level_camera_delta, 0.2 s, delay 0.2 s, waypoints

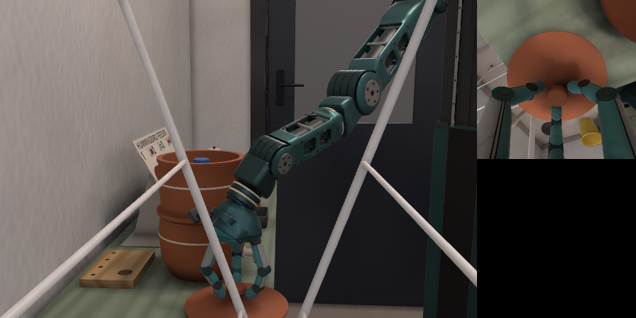R -7 373 829, 0 100 0, 88 0 48, 41, tips 0 -30 152, 25 14 152, -25 14 152. Base. Camera 418, 0 17 99, 100 1 0

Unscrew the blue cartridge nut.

R501498501500499499513t500495500i506503501m494503500 B500500500
